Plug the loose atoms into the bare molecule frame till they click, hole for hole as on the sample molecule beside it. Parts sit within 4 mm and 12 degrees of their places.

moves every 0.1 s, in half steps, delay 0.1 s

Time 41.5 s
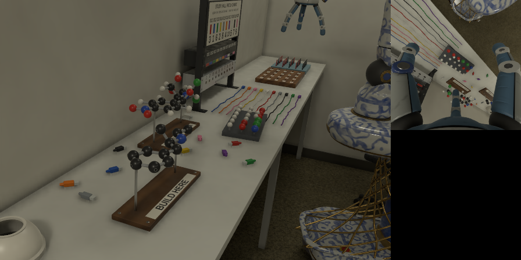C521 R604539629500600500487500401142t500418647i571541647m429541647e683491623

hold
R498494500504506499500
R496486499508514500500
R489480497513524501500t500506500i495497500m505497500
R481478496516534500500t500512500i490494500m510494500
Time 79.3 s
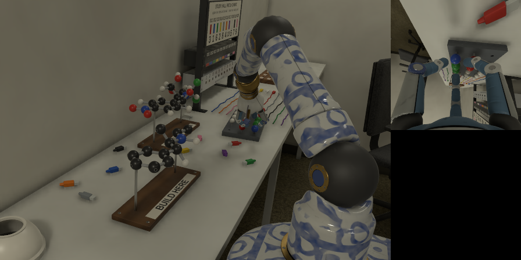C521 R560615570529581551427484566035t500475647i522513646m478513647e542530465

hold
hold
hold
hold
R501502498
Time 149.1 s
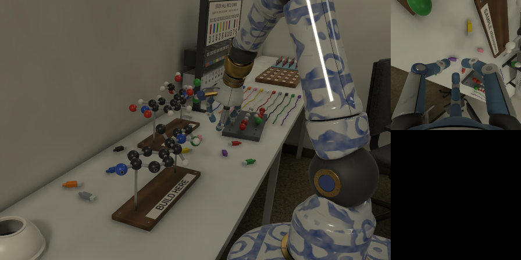C521 R525599520487592536507465593027t500479647i518511647m481511646e545500429

hold
hold
B500498500
B500492500
B500483499
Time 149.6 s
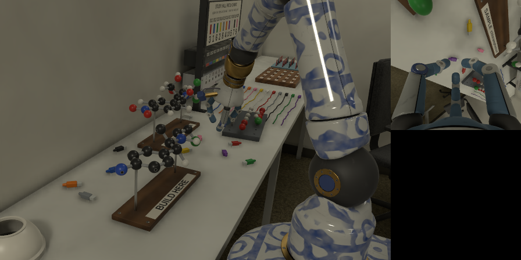C521 R525599520487592536507465593027t500479647i518511647m481511646e545500429

B500475499
B500468499
B500461500
B501455500
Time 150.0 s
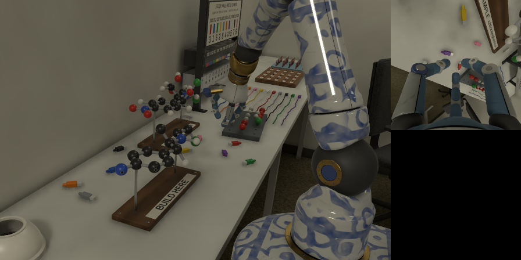C521 R530599531487592536507464593027t500479647i518511647m481511646e549500439

B501451499
B501449499
B500448499
B500448499
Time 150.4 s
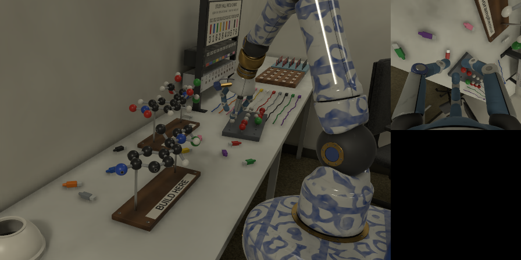C521 R539599552487592536507465593027t500479647i518511647m481511646e557500458

B500450499
B501453499
B501457500
B500462500
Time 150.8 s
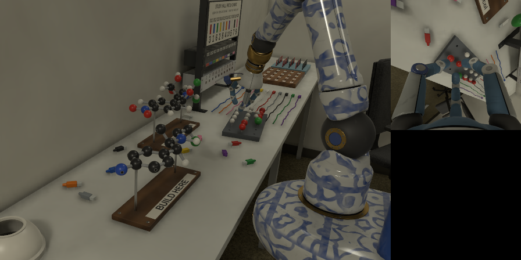C521 R548600572487592536508465593027t500479647i518511647m481511646e566500479

B500469499
B500477499
B500486500
B500494500
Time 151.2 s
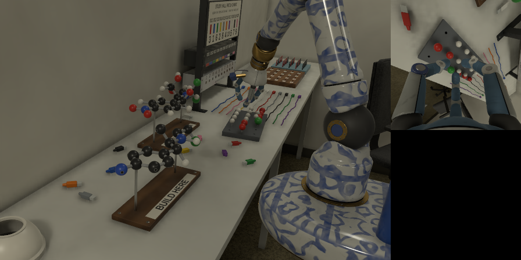C521 R553600584487592536508465593027t500479647i518511647m481511646e571500492

hold
hold
hold
hold
R486510503501498494500
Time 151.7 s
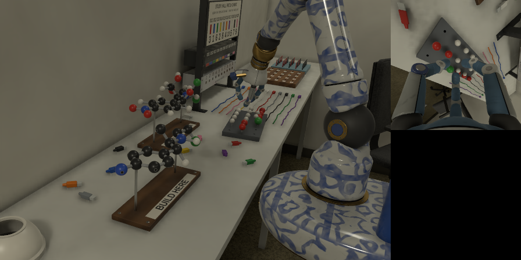C521 R553600584487592536508465593027t500479647i518511647m481511646e572500493

R475522508499496488500
R467530510499496478500
R465528510499494471500
R465528508500492467500
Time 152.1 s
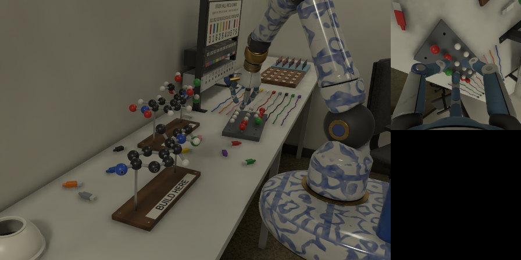C521 R549604586495594535502465594027t500479647i518511647m481511646e564503496

R469528509500494467500
R471528509501494469500
R478530510499496471500
R488530509499498480500
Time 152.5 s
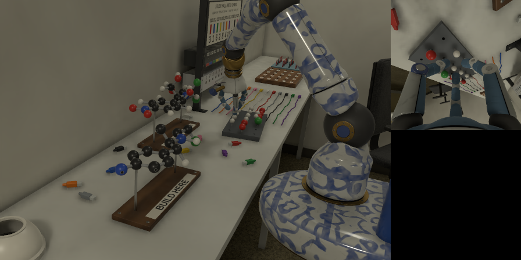C521 R543610588516592535489467594027t500479647i518511647m481511646e549513497

R494528510501498487500
R499516506501498494500
hold
hold
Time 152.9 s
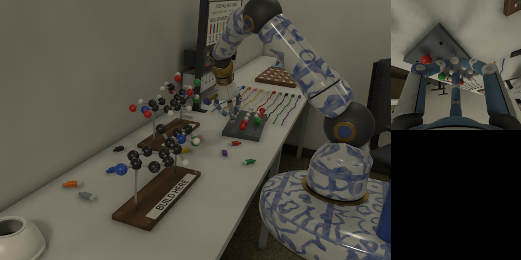C521 R541615590526590535484469594027t500479647i518511647m481511646e542520499

hold
hold
hold
R500498500
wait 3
R502508501
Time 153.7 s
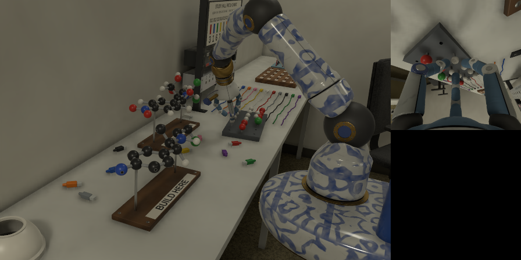C521 R541615590526590535484469594027t500479647i518511647m481511646e542520499

R505516505
R506522507
R506522507
R506518507
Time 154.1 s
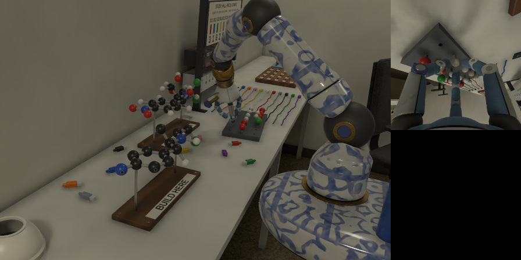C521 R542618591526590535484469594027t500479647i518511647m481511646e541521500

R506514507
R503510505
R500506502
hold
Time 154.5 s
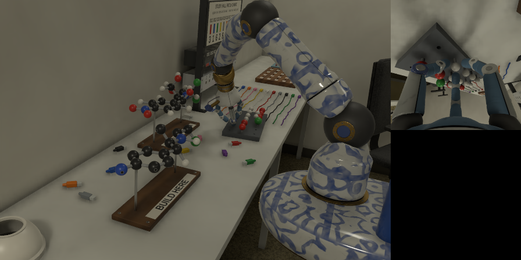C521 R543622592526590535484469594027t500479647i518511647m481511646e541523502

hold
Rt500503500i497498500m502499500
Rt500505500i495497500m504498500
Rt500505500i495497500
Rt500505500i495497500m504498500
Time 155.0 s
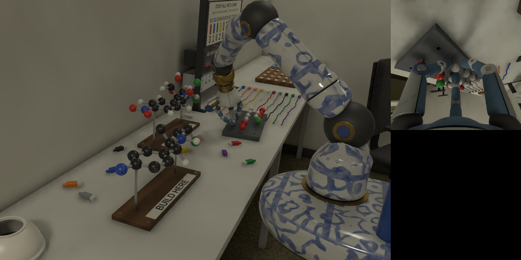C521 R543622592526590535484469594023t500481647i516509647m483510646e541523503

Rt500505500i495497499m504498500
Rt500501500i499499499m504498500
Rt500504498i493496496m506497497
Rt500509495i487493493m512493493
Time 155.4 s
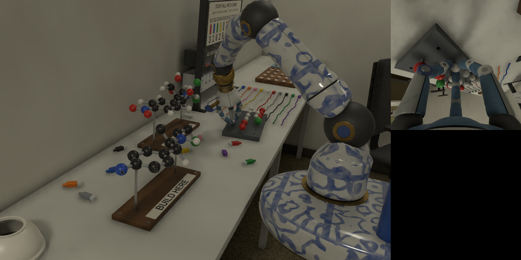C521 R543622592526590535484469594016t500485647i513507647m485509647e541523502

Rt500512494i485492491m513492491
Rt500509496i488494494m510494494
hold
hold
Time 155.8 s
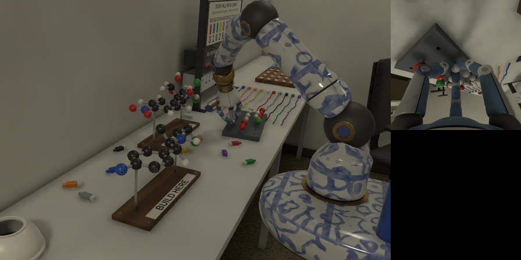C521 R543622592526590535484469594013t500486646i512507646m486508646e541523503

Rt500509495i488493493m511493494
Re510494506
Rt500510495i487493493m512493494e519490512
R502492500m512493493
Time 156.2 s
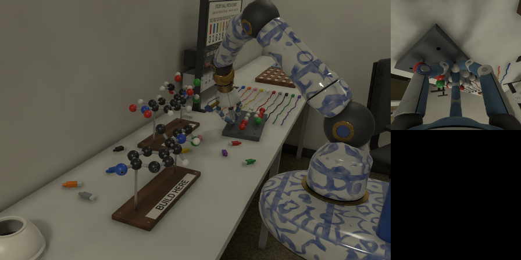C521 R543622592526590535484469594013t500486646i512507646m486508646e541523503

R500482500
R500470498501498498500i486492492m513492493
R499460494505494497500
R492450477511488495500t500511495
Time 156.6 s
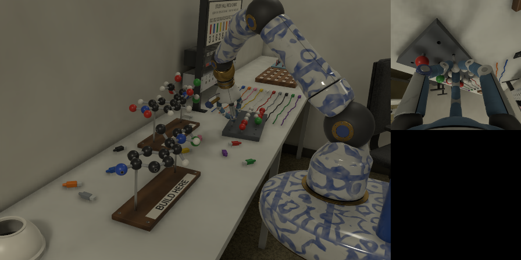C521 R543617592527589536482468593013t500486646i512507646m486508646e544520503

R486440458517484492500m514492492
R479438431522478489500t500512494i485491491m515491491
R476440409525472484500
R476444393526470481500
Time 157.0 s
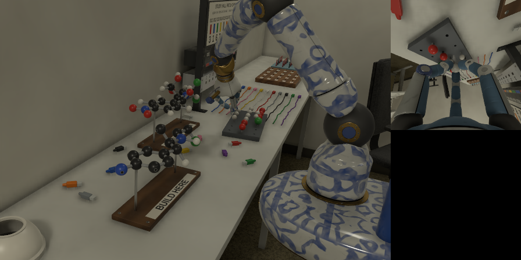C521 R540605581525582552466457584013t500486646i512507646m486508646e544511486

R476452384523470478500e511476357
R477460380523470476500e517488358
R479466378523470476500
R480470375523470474500
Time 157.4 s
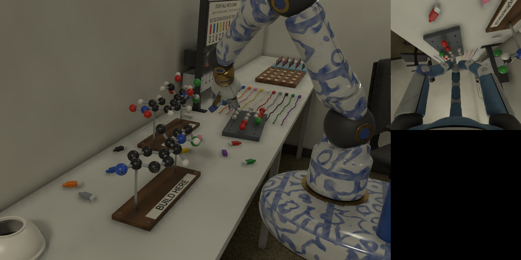C521 R535595556522567571441451564013t500486646i512506646m487508646e547505455

R483476377522470472500
R483480377520472471500
R485484376520472471500
R485488376520472471500
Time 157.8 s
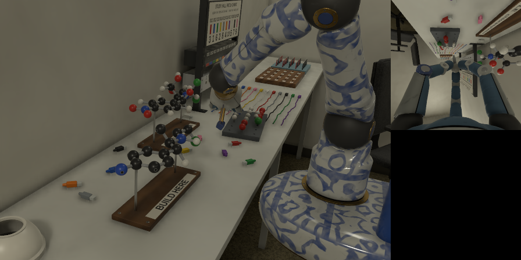C521 R531589529515551584419458541013t500486646i512506646m487508646e558507427

R483492377520472471500
R483496379518472471500
R484498381518472471500
R482500383520472471500
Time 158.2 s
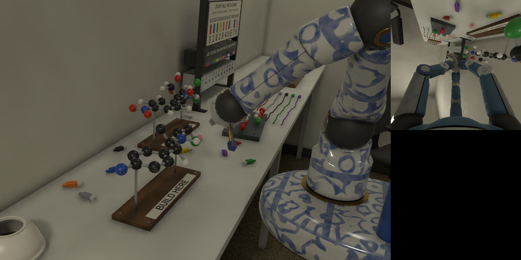C521 R527587503504537593405473515013t500486646i512506646m487508646e574511411

R478504384520472471500
R478508384518472471500
R477510386518472471500e516510488
R473510389520470473500e501508494
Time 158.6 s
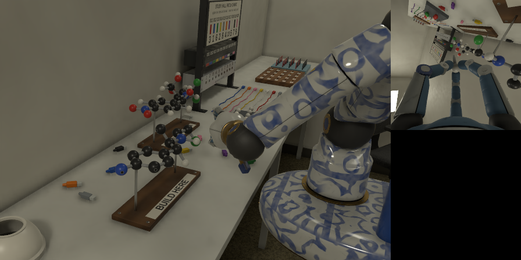C521 R522588478489523597401494490013t500486646i512506646m487508646e584515403

R470512392520470473500e494516485
R466516395523470474500e490524478
R462520400523470476500e487534472
R456522404523470478500e490542467
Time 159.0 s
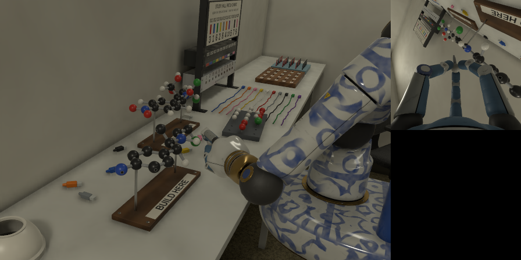C521 R514590455470512595407517469013t500486646i512506646m487508646e584518400

R453524408526468479500e493548463
R445526419526468481500e495554462
R440528430525468486500
R440526447524472490500
